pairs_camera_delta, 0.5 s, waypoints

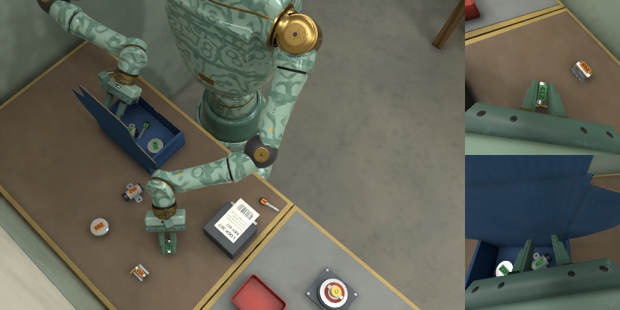R -373 -121 1350, -43 82 39, -85 -51 15, 35. L -189 276 1302, 3 92 40, -100 4 -2, 18. Base. Camera 1324, 0 -41 -91

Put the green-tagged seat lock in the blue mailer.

R: position x=+0 y=+0 z=+0 | L: position x=-1 y=-13 z=-29 rotation rx=+0.0 ry=-0.1 rz=+0.1 grip=-18 | base forward=+0 left=+0 turn_left=+0.0
